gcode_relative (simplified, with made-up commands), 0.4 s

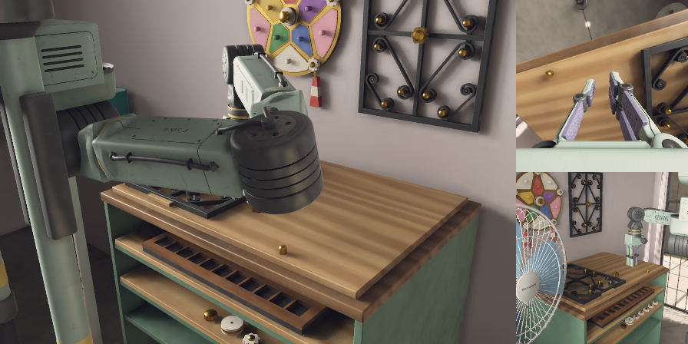R 513 -86 96, 1 1 -100, 28 96 1, 24. Base. Camera -136 -697 477, 70 62 -36, 66 -75 -2

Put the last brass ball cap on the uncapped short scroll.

G91 G1 X-19.3 Y-89.2 Z-7.3
